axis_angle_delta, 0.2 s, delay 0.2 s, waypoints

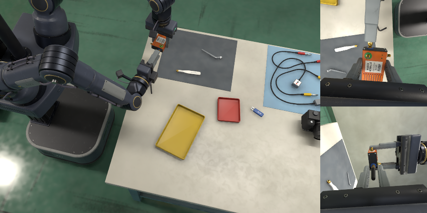R 556 76 177, 21 98 0, 0 0 100, 19. L 558 142 181, 0 0 -100, -98 20 0, 49. Camera 714 -572 1133, -9 41 -91, 97 24 1

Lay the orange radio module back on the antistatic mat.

right position: 0.0 0.1 0.0; rotation: 0.21 0.98 0.00 51.6
left position: 0.0 0.0 0.1; rotation: -0.07 -0.23 0.97 0.6; gripper: 3.9
